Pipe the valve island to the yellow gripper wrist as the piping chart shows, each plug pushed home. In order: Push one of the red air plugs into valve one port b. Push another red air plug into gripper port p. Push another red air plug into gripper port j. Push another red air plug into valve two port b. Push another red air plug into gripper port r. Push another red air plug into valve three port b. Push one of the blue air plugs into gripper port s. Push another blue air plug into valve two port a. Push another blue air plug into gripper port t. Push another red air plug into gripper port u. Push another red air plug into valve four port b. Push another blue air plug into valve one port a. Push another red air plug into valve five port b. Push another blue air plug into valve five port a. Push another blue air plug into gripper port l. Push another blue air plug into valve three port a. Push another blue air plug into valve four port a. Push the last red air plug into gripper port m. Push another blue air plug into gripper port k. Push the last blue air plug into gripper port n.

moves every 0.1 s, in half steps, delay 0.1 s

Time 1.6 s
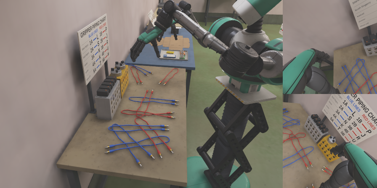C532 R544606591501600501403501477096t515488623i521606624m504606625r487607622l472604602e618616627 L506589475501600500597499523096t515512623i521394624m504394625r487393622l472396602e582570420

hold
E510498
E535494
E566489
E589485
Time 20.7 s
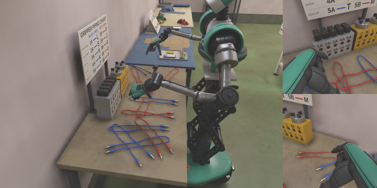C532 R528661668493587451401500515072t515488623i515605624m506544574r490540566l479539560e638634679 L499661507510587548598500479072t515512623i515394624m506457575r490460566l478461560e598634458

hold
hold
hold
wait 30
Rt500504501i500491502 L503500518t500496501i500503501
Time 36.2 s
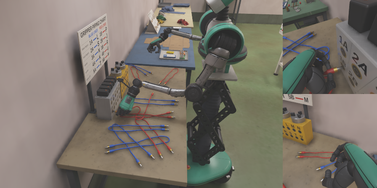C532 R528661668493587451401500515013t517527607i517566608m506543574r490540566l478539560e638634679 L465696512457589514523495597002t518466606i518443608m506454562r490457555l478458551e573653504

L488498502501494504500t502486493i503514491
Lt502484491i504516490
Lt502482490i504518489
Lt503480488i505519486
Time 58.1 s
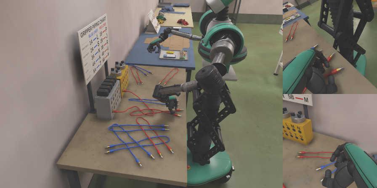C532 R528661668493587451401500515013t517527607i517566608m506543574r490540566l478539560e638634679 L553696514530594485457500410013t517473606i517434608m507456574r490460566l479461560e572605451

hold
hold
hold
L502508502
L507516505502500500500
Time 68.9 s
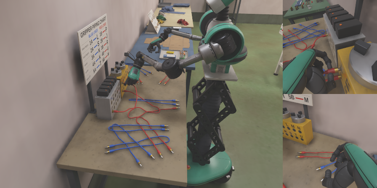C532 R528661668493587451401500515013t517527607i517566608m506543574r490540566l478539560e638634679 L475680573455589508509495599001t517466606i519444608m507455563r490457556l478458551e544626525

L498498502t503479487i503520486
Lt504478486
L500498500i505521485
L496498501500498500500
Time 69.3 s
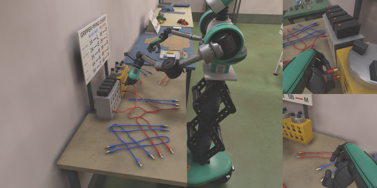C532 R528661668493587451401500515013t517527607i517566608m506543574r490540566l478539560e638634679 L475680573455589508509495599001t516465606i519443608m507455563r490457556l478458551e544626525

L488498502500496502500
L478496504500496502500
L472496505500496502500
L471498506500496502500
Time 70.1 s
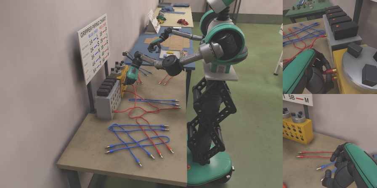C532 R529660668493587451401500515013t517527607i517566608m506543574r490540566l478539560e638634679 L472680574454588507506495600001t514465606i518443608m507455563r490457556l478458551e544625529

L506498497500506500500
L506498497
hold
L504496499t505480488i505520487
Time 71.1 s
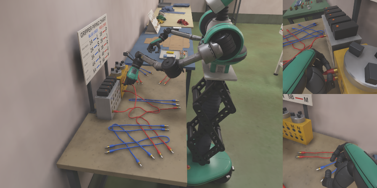C532 R528661668493587451401500515013t518527607i517566608m506543574r490540566l478539560e638634679 L473680573454588508508495600001t516466606i519443608m507456566r490458559l479460554e544626526

Lt502506501i499492499m499501507l500501503
Lt501506502i499493500m499500506r500501505l500500502
Lt500502499i500498500m500500502
Lt500499499m500499501l500500502
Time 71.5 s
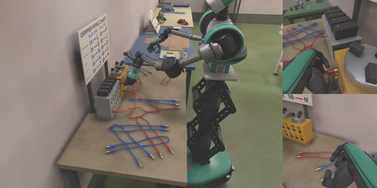C532 R528661668493587451401500515013t517527607i517566608m506543574r490540566l478539560e638634679 L473679573454588508508495600011t518472608i518434607m506457574r490460565l478460557e544626526

hold
L502498500500502500500i500501501
L506494499500504500500i500501500
L514488497500508502500i500501500l501500501
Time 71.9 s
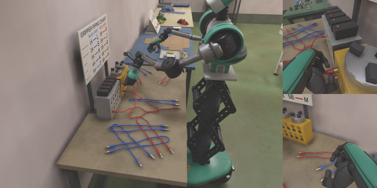C532 R528661668493587451401500515013t517527607i517566608m506543574r490540566l478539560e638634679 L474679573454588509510495599009t518470607i518435608m506456574r490460566l478461559e544626525

L528480495501516504500
L542466488501528508500e497504421
L554458484502538510500t500503500i500498500e500498400
L561460478501546508500e506494391
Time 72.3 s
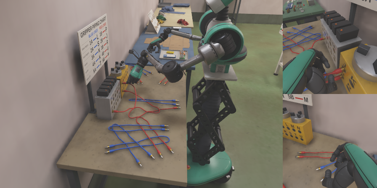C532 R528661668493587451401500515013t517527607i517566608m506543574r490540566l478539560e638634679 L482672572452586519529495596010t518471606i518435608m506456574r490460566l479461560e544627510

L563472476501552506500e513492388
L558484473500558502500e522486388
L553494470498560498500e528476389
L551498468498560498500e533468392
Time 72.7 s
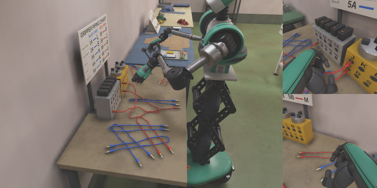C532 R528661668493587451401500515013t517527607i517566608m506543574r490540566l478539560e638634679 L494668567462585537564496577013t518473606i518434608m506456574r490460566l479461560e548624487

L549500468498560498500e540462397
L549500468498560498500e545458404
L549498468498562500500
L549500468498562500500
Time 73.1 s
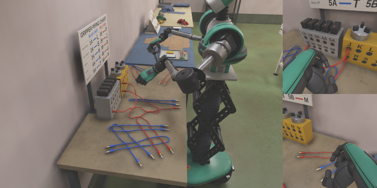C532 R528661668493587451401500515013t517527607i517566608m506543574r490540566l478539560e638634679 L506668561481586548591497542013t518473606i518434608m506456574r490460566l479461560e557615466

L547500469498560500500
L547500471498560500500
L547500471498560500500
L547506469498562500500
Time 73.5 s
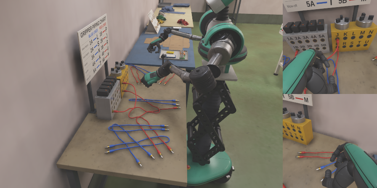C532 R528661668493587451401500515013t517527607i517566608m506543574r490540566l478539560e638634679 L519669554506587549600497493013t518473606i518434608m506456574r490460566l479461560e569605453

L545512469498560500500
L545516469500558500500
L541518472500556500500
L536520475502552500500
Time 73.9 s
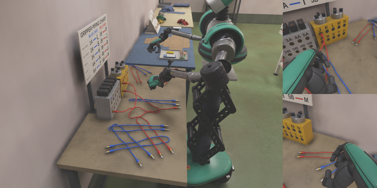C532 R528661668493587451401500515013t517527607i517566608m506543574r490540566l478539560e638634679 L529672548523587543590497457013t518473606i518433608m506456574r490460566l479461560e577598447

L534520475502548500500
L536520477500548502500
L540522476500552502500
L544522473500556500500
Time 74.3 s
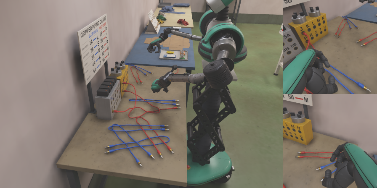C532 R528661668493587451401500515013t517527607i517566608m506543574r490540566l478539560e638634679 L538676543536587533569498428013t518473606i518433608m506456574r490460566l479461560e578597447

L546522473502560500500e485504507
L548524473502560500500
L548524475500560500500
L546528475500556500500
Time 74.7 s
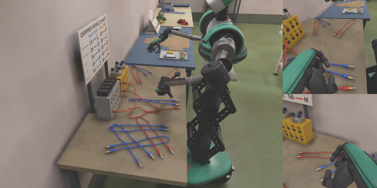C532 R528661668493587451401500515013t517527607i517566608m506543574r490540566l478539560e638634679 L550682536548587513528499404013t518473606i518433608m506456574r490460566l479461560e576599448

L539536478500548500500
L528546485500536500500
L515554491500520500500
L506552497500508500500
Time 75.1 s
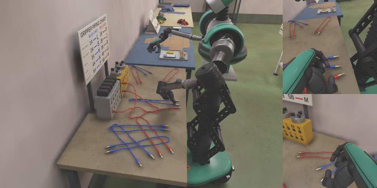C532 R528661668493587451401500515013t518527607i517566608m506543574r490540566l478539560e638634679 L555690533550587503507500400013t518473606i518433608m506456574r490460566l479461560e571603451

L502540500
L500524500
hold
hold
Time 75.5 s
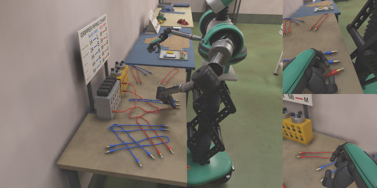C532 R528661668493587451401500515013t517527607i517566608m506543574r490540566l478539560e638634679 L555696532550587503506500400013t518473606i518433608m506456574r490460566l479461560e569606453

hold
L500500500
L500502500
L503508504
L507516507500498500500
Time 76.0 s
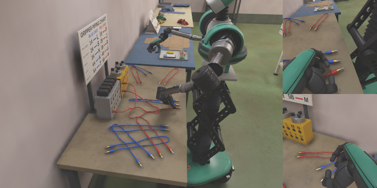C532 R528661668493587451401500515013t517527607i517566608m506543574r490540566l478539560e638634679 L555697533550587503506500400013t518473606i518433608m506456574r490460566l479461560e569607453

L512526508500494500500
L512532510500494500500
L512532508500496500500
L507528505t500497500i500503500
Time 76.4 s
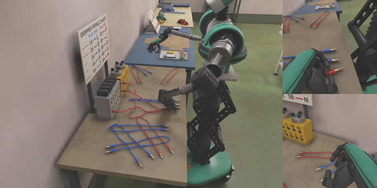C532 R528661668493587451401500515013t517527607i517566608m506543574r490540566l478539560e638634679 L558704535550587505509500400013t518473606i518434608m506456574r490460566l479461560e568610455

L502520502t500495500i500505500e491504508
L500512500i500505500
Li500505500
L500504500t499498500i500505500
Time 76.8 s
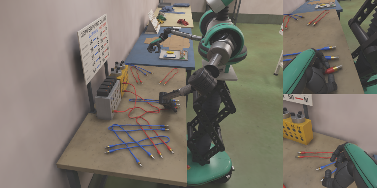C532 R528661668493587451401500515013t518527607i517566608m506543574r490540566l478539560e638634679 L558706535550587505509500400006t518469606i518438608m506456574r490460566l479461560e567610456

hold
Lt499498500i500505500
Lt500498499i501503499
Lt500489495i502511494m500500498r500500498l500500498
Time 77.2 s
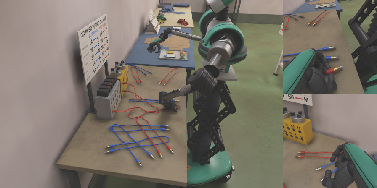C532 R528661668493587451401500515013t517527607i517566608m506543574r490540566l478539560e638634679 L558706535550587505509500400003t518467606i518442608m506456574r490460566l479461560e567610456

Lt502481489i504518488m500500497r500500497
L500498498t502479488i504519487m500500497l501500497
L500490500500498500500i504519488m500500497r500500497
L500470500t502481490i504517490m500500497r500500497l501500498
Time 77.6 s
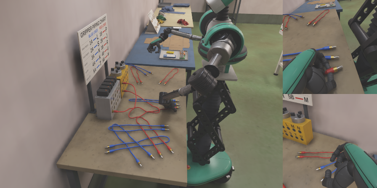C532 R528661668493587451401500515013t517527607i517566608m506543574r490540566l478539560e638634679 L558704535550587505510500401000t518465605i519443607m506456570r490460562l479460557e567610456

L500450500t501486493i502514493m500500497l500500498
L498432498500498500500t501490496i502510495m500500497r500500497l500500498
L496426499500494500500t501491496i502509495m500500497l500500498
L483436497500480500500t501490495i501511494m500500497r500499497l500499498
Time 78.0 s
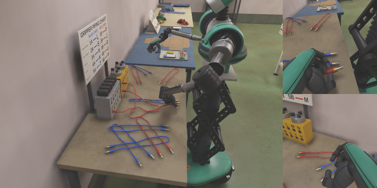C532 R528661668493587451401500515013t517527607i517566608m506543574r490540566l478539560e638634679 L557692535549587506513500401001t518465606i520443608m506456566r490460560l479460554e572604451

L472454493502468500500t501491495i501510494m500500497r500499497l500499498
L463470489504456499500t501489494i501512493l500499498
L457480488504450499500t501491495i500510494m500499498r500499498l500499498
L453486488502446502500t501490495i501511493
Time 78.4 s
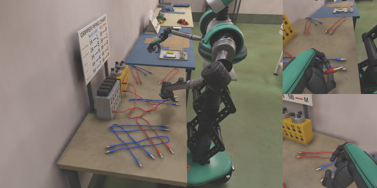C532 R528661668493587451401500515013t517527607i517566608m506543574r490540566l478539560e638634679 L548684533544587524546502411001t518466606i518443608m506456563r490459556l478459551e579598447

L453486488502446502500t501491496i502510494r499498499l500499499
L453484488502446502500
L455486488502446502500
L461488489503452504500
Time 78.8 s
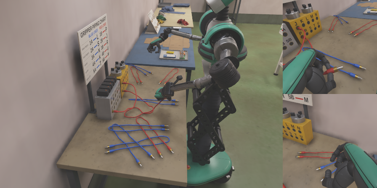C532 R528661668493587451401500515013t518527607i517566608m506543574r490540566l478539560e638634679 L539682532532587538573503432001t518466606i519443608m506455563r490457556l478458551e585594444

L466490490503458504500
L470490493500464502500
L475492495500470502500
L479492496502476502500
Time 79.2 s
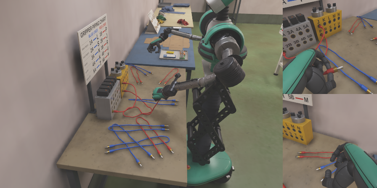C532 R528661668493587451401500515013t517527607i517566608m506543574r490540566l478539560e638634679 L532680531519587545589505454001t518466606i519443608m506455563r490457556l478458551e588593443

L483494495502480500500
L485494495500480500500
L483494495500478500500
L477494494500470502500
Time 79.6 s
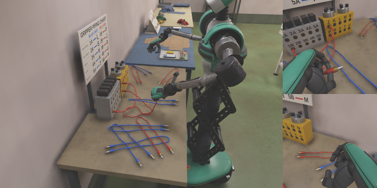C532 R528661668493587451401500515013t517527607i517566608m506543574r490540566l478539560e638634679 L528679530512587548595505468001t518466606i519443608m506455563r490457556l478458551e589592443

L468492494500464502500
L462488493501458504500
L458492492501452504500
L456496492501448504500t502489495i502511493
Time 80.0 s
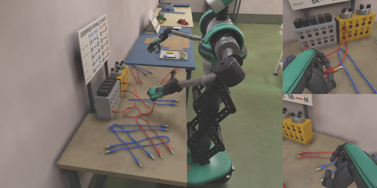C532 R528661668493587451401500515013t517527607i517566608m506543574r490540566l478539560e638634679 L520677528495587550600507498001t518466606i519443608m506455563r490457556l478458551e587594443

L453502490501446504500t502487493i502513491
L453506490500444502500t502485492i501515489e449522520
L454508492498444502500t502483490i498517488e440528528
L452508493496446503500t503481489i503518487e437532534
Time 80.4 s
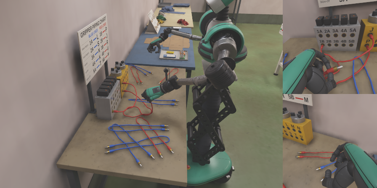C532 R528661668493587451401500515013t518527607i517566608m506543574r490540566l478539560e638634679 L509678526474586543592510537001t519465605i519443607m506455563r490457556l478458551e577598447

L456512492498446502500t502480489i504519487e436534540
L454510492498444502500t502480489
L454510492498444500500
L454508492496446501500
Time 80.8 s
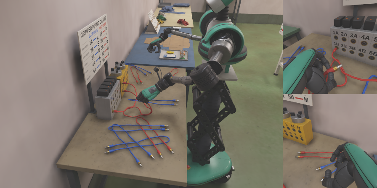C532 R528661668493587451401500515013t517527607i517566608m506543574r490540566l478539560e638634679 L497680523456586526567512574000t520465605i519443607m506455563r490457556l478458551e564606456

L454508492496446501500
L454510494498446500500
L454510494498446500500e450530568
L452510495496448501500e454526570
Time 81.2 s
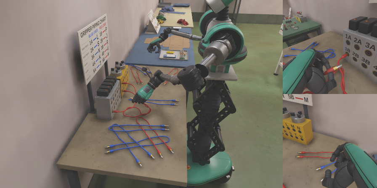C532 R528661668493587451401500515013t518527607i517566608m506543574r490540566l478539560e638634679 L487682521449586505533514593000t520465605i519443607m506455563r490457556l478458551e553613469

L447512498496458501500e460524569
L442520503498470498500e469522565
L440528507500484498500e475518560
L445534508500494500500
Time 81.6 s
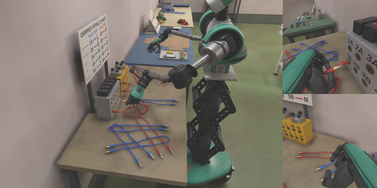C532 R528661668493587451401500515013t517527607i517566608m506543574r490540566l478539560e638634679 L475687521449586494514515598000t520465605i519443607m506455563r490457556l478458551e546617483

L457540508
L471538506
L484530503
L492520501t501481489i504519486
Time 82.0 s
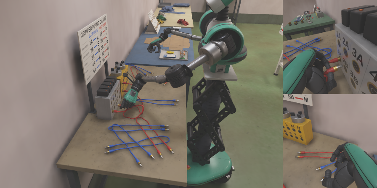C532 R528661668493587451401500515013t517527607i517566608m506543574r490540566l478539560e638634679 L469695522449586494514515598000t520465605i519443607m506455563r490457556l478458551e545621491

Lt500485493i503516490m500499499
L500502500t499488494i502513493r500499499l500500499
Lt500491496i502510495
hold
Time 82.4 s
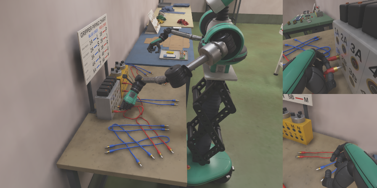C532 R528661668493587451401500515013t517527607i517566608m506543574r490540566l478539560e638634679 L469695522449586494515515598002t518465606i520443608m506454562r490457555l478458550e545622491

Li500511494l501500500
L500502498500500498500
L500502498499498494500
L500502500499498492500
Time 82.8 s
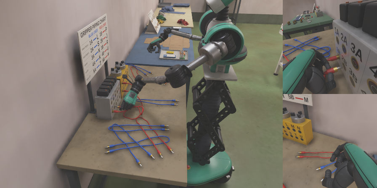C532 R528661668493587451401500515013t518527607i517566608m506543574r490540566l478539560e638634679 L469696522451587494514515598002t518465606i518443608m506454562r490456555l478458550e545622492

L500502500499500492500
hold
L500500500500500498500
L500500500
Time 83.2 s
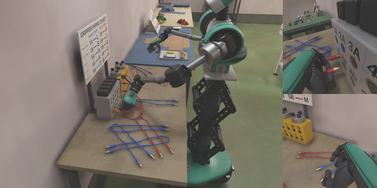C532 R528661668493587451401500515013t518527607i517566608m506543574r490540566l478539560e638634679 L469696522454589493515515598002t518466606i518443608m506454562r490456555l478458550e544622492

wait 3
L498500498500498500500
L494500499500494500500
L488500502500494500500
L484498503500494502500
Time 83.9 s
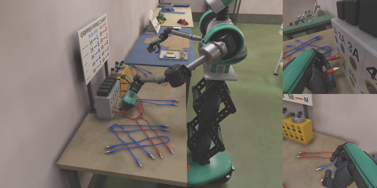C532 R528661668493587451401500515013t517527607i517566608m506543574r490540566l478539560e638634679 L469696522454589492512515598002t518466606i518443608m506454562r490456555l478458550e544622495

L484496503501494504500
L486496503501494504500
Lt502487494i503513493m500501501r500500501l500500501
Lt502485493i503515491
